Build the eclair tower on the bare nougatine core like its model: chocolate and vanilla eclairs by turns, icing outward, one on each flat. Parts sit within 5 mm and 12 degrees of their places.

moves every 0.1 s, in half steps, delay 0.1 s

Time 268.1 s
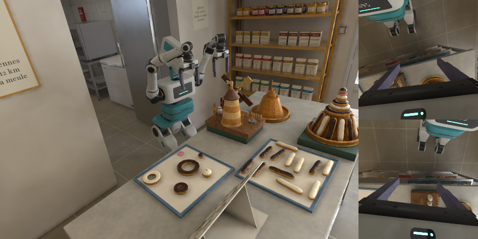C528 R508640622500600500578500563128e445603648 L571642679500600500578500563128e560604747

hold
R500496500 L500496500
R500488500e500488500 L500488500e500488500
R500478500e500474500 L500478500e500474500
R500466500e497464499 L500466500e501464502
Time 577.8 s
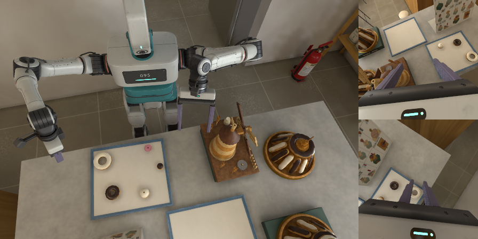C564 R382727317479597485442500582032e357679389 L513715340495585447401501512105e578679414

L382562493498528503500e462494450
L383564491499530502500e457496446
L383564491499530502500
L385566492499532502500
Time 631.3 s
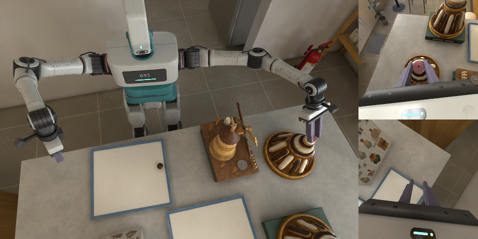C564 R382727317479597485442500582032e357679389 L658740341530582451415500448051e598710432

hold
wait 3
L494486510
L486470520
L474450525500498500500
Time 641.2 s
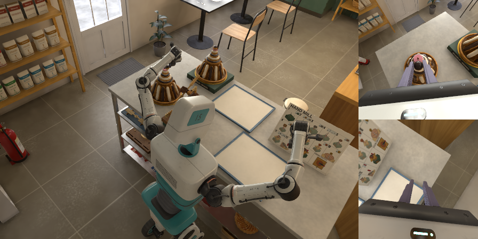C546 R665788450524597491464500407032e619741390 L494793659480582554594500534031e461759568

hold
hold
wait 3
L496500513
L489500528
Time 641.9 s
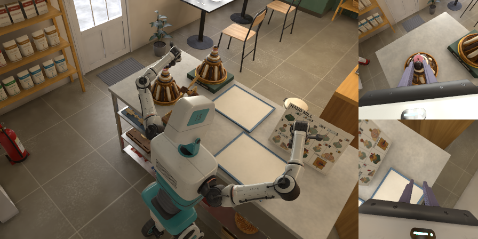C546 R665788450524597491464500407032e619741390 L494792659480582554594500534031e461759568

L488500533
L488502533
L490502525
L495506516
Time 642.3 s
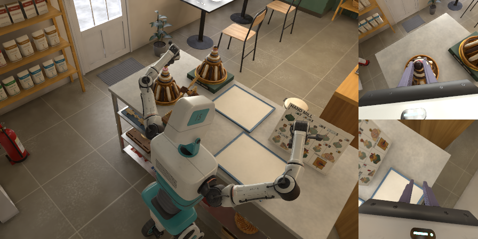C546 R665788450524597491464500407032e619741390 L491793666480582554594500534031e466759569

L497508508
L499510503
L500512500
L499512498
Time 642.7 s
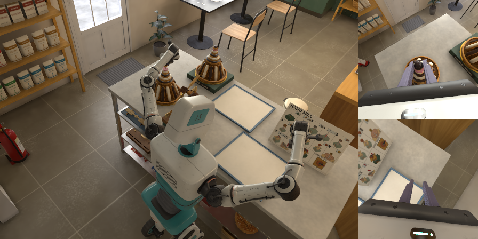C546 R665788450524597491464500407032e619741390 L491795667480582554594500534031e466760569

L499512498
L500512500
L500512500
L500510500
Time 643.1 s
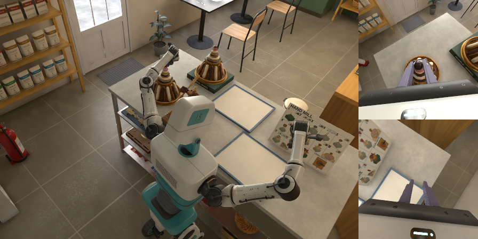C546 R665788450524597491464500407032e619741390 L491797667480582554594500534031e465761569

L500508500
hold
hold
L500500500
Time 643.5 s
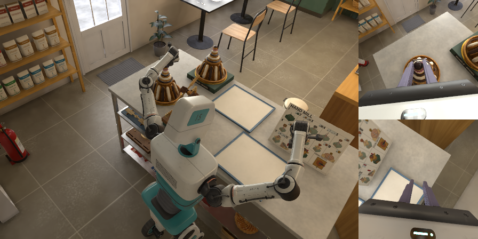C546 R665788450524597491464500407032e619741390 L491799667480582554594500534031e464761570

hold
hold
L500500500500500500513
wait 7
L503486492
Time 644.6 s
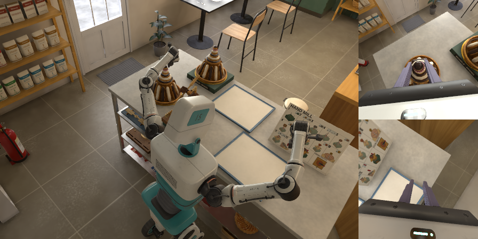C546 R665788450524597491464500407032e619741390 L491799667480582554594500534044e464761570

L508468480
L512450467
L510442457497504499537
L483454457489520496500
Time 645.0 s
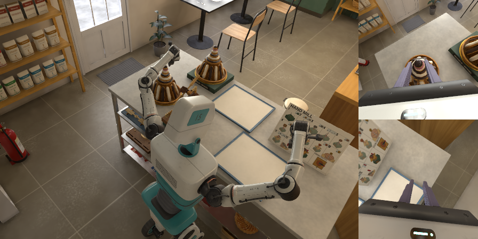C546 R665788450524597491464500407032e619741390 L493791662481582554594500534044e462758568

L451478462482536496500
L427510472476544497500
L418534481474548497500
L420546484475548499500
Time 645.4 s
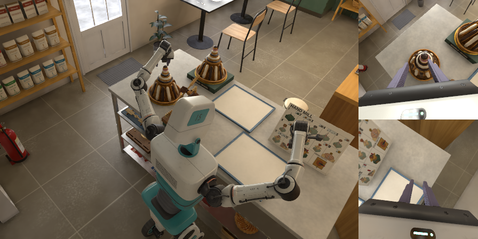C546 R665788450524597491464500407032e619741390 L481788655496589545600500507081e450763565

L425548484479546502500
L435544486481542503500
L448540491484536504500
L464530496489528505500
